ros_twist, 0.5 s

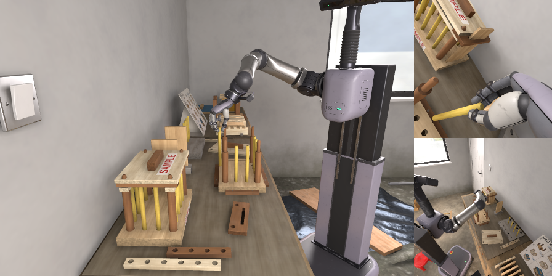R 612 -182 227, 0 0 -100, 90 -44 0, 6, tips 13 29 105, 20 48 105, 5 48 106, -8 34 53. Base. Camera 1242 582 483, -57 -77 -28, -80 60 -2

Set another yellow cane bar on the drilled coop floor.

twist: {linear: {x: 0.003, y: 0.039, z: -0.051}, angular: {x: 0.00, y: 0.00, z: 0.02}}
gripper: {position: 0.000}
thumb: {thumb_x: 0.000, thumb_y: 0.000, thumb_z: 0.000}
index: {index_x: 0.000, index_y: 0.000, index_z: 0.000}
middle: {middle_x: 0.000, middle_y: 0.000, middle_z: 0.000}
ring: {ring_x: 0.000, ring_y: 0.000, ring_z: 0.000}
cmd_vel: {linear: {x: 0.000, y: 0.000}, angular: {z: 0.000}}
